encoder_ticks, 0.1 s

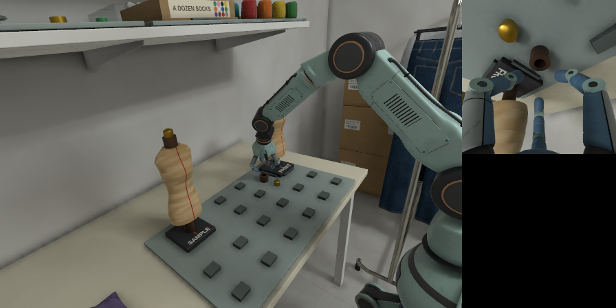R joints -5 27 93 -29 35 4, 583 -14 82, 30 -24 -92, 89 41 19, 55, tips 0 -36 146, 31 18 146, -31 18 147. Torso joints 156. Base. Camera -63 650 569, 72 -55 -41, -64 -76 -10
1991,2355,3104,1722,2451,2089,55,0,-36,146,31,18,146,-31,18,147,156,0,0,2048

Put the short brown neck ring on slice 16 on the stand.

1991,2358,3105,1719,2447,2091,56,0,-36,146,31,18,146,-31,18,147,156,0,0,2048
